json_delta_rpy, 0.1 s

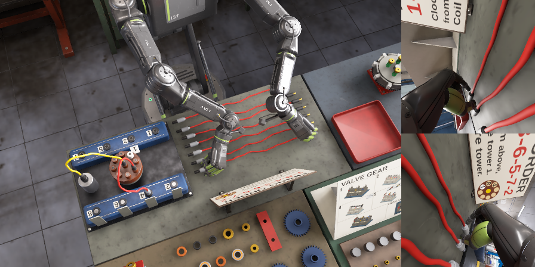R 640 -161 13, -6 -71 -70, 100 -10 1, 14, tips 15 26 125, 15 68 126, 6 43 74, -10 40 66, -22 39 60. L 673 289 14, 4 71 -71, -100 7 0, 13, tips 15 -27 124, 15 -67 125, 7 -43 74, -10 -40 66, -22 -39 59. Base. Camera 1061 -373 1458, -36 16 -92, 41 91 0

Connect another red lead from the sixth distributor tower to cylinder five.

{"right": {"position": {"x": -1.3, "y": 0.1, "z": 0.1}}, "left": {"position": {"x": -0.5, "y": 0.5, "z": 0.1}, "grip": 0.13}}
